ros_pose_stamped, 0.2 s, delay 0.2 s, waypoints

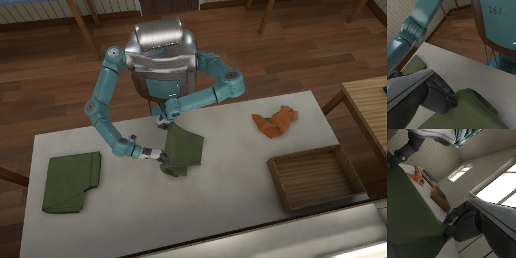R 616 47 167, 17 49 -86, 3 87 50, 0, tips 15 43 123, 27 52 125, 3 56 125. L 422 55 169, 0 31 -95, 4 95 31, 1, tips 11 -41 123, 17 -56 124, 4 -58 125. Base. Camera 954 171 1208, -45 1 -89, -3 100 3
right_pose: {position: {x: 0.6161, y: 0.0467, z: 0.1670}, orientation: {x: 0.039, y: 0.963, z: 0.256, w: 0.079}}
right_gripper: {position: 0.0000}
right_thumb: {thumb_x: 0.0152, thumb_y: 0.0426, thumb_z: 0.1232}
right_index: {index_x: 0.0272, index_y: 0.0518, index_z: 0.1248}
right_middle: {middle_x: 0.0033, middle_y: 0.0557, middle_z: 0.1250}
left_pose: {position: {x: 0.4223, y: 0.0553, z: 0.1688}, orientation: {x: -0.020, y: -0.988, z: -0.155, w: 0.003}}
left_gripper: {position: 0.0007}
left_thumb: {thumb_x: 0.0109, thumb_y: -0.0412, thumb_z: 0.1225}
left_index: {index_x: 0.0167, index_y: -0.0561, index_z: 0.1244}
left_middle: {middle_x: 0.0044, middle_y: -0.0576, middle_z: 0.1253}
base: {forward: 0.0000, left: 0.0000, turn_left: 0.000}

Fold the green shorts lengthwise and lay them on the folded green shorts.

right_pose: {position: {x: 0.6167, y: 0.0451, z: 0.1671}, orientation: {x: 0.038, y: 0.962, z: 0.257, w: 0.079}}
right_thumb: {thumb_x: 0.0191, thumb_y: 0.0696, thumb_z: 0.1096}
right_index: {index_x: 0.0194, index_y: 0.0362, index_z: 0.1170}
right_middle: {middle_x: 0.0043, middle_y: 0.0464, middle_z: 0.1207}
left_pose: {position: {x: 0.4231, y: 0.0531, z: 0.1682}, orientation: {x: -0.020, y: -0.988, z: -0.156, w: 0.003}}
left_gripper: {position: 0.0000}
left_thumb: {thumb_x: 0.0186, thumb_y: -0.0672, thumb_z: 0.1098}
left_index: {index_x: 0.0196, index_y: -0.0376, index_z: 0.1161}
left_middle: {middle_x: 0.0048, middle_y: -0.0481, middle_z: 0.1206}
base: {forward: 0.0253, left: -0.0824, turn_left: 0.053}
